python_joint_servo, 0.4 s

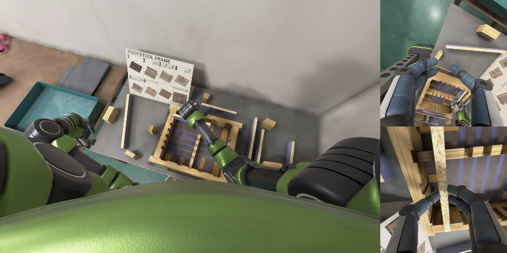R joints -33 5 81 -31 -63 -122, 482 -10 882, -5 2 -100, -96 28 5, 10, tips 0 -14 145, 12 14 146, -12 13 147. L joints 52 -14 140 30 -97 141, 303 419 1114, 0 0 -100, 100 3 0, 24, tips 0 21 146, 12 -20 146, -12 -20 146. Torso joints 799. Base. Head 0 69. Camera 88 1 1778, 36 0 -93, 0 -100 0
right.servo_j([-0.581, 0.091, 1.408, -0.537, -1.102, -2.125])
right.gripper.move(0.010)
right.move_thumb(0.000, -0.014, 0.145)
right.move_index(0.012, 0.014, 0.146)
right.move_middle(-0.012, 0.013, 0.147)
left.servo_j([0.914, -0.242, 2.440, 0.526, -1.687, 2.460])
left.gripper.move(0.024)
left.move_thumb(0.000, 0.021, 0.146)
left.move_index(0.012, -0.020, 0.146)
left.move_middle(-0.012, -0.020, 0.146)
torso.move(0.799)
base.move(0.000, 0.000, 0.000)
head.move(-0.002, 1.201)

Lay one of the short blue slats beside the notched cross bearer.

right.servo_j([-0.587, 0.097, 1.345, -0.556, -1.056, -2.085])
right.gripper.move(0.000)
right.move_thumb(0.000, 0.008, 0.135)
right.move_index(0.012, -0.005, 0.137)
right.move_middle(-0.012, -0.007, 0.137)
